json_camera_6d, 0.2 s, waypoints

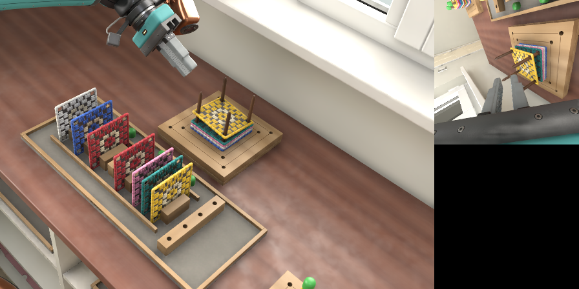R -62 -159 1039, 65 75 10, -49 31 82, 16. Camera 1593, 11 -71 -70
{"arm": {"position": [-0.062, -0.159, 1.039], "rotation": [-0.583, 0.581, -0.567, -0.487, 0.309, 0.817], "gripper": 0.016}}

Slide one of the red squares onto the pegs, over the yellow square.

{"arm": {"position": [-0.081, -0.151, 1.007], "rotation": [-0.600, 0.588, -0.542, -0.587, 0.136, 0.798], "gripper": 0.016}}
